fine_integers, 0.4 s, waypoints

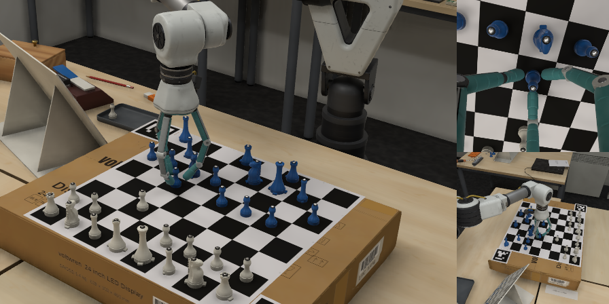R 682 -168 127, 0 0 -100, 49 87 0, 27, tips 0 -20 199, 17 10 199, -17 10 200. Base. Camera 1760 398 815, -82 -35 -46, -41 91 4
68156,-16805,12739,8032,30356,33,2675,0,-1984,19913,1711,984,19924,-1715,980,19951,0,0,0

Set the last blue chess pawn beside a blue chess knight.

68149,-16815,16081,8030,30358,34,2665,0,-1963,19909,1723,988,19918,-1728,982,19946,0,3,1
